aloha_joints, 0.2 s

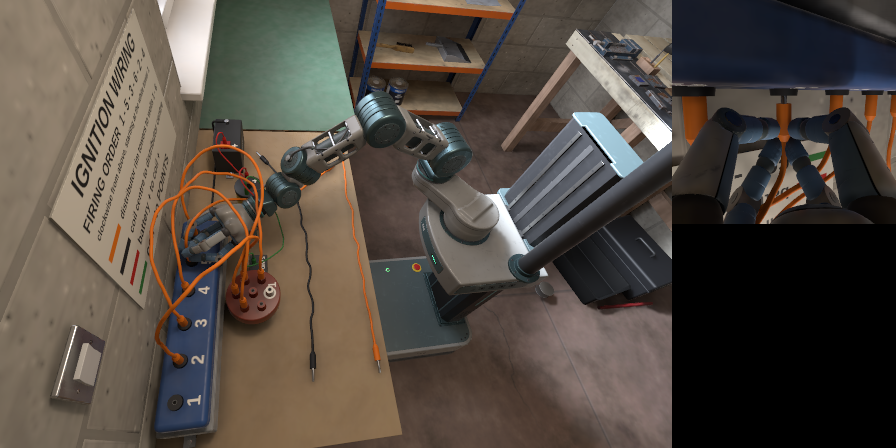R joints 57 -65 53 81 -20 -27 -59, 823 62 980, 86 43 -27, -15 72 68, 11, tips 0 -18 156, 18 0 155, 0 11 158, -13 0 158. Torso joints 582. Base. Camera 638 479 1715, -20 -53 -83, -98 15 14
[1.001, -1.140, 0.931, 1.415, -0.353, -0.464, -1.037, 0.07, 0.000, -0.018, 0.156, 0.018, 0.000, 0.155, 0.000, 0.011, 0.158, -0.013, 0.000, 0.158, 0.582, 0.000, 0.000, 0.000]

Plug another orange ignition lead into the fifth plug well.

[0.995, -1.134, 0.959, 1.411, -0.355, -0.475, -1.045, 0.00, 0.000, 0.006, 0.140, -0.018, 0.000, 0.128, 0.000, -0.029, 0.124, 0.030, 0.000, 0.123, 0.581, 0.000, 0.000, 0.000]
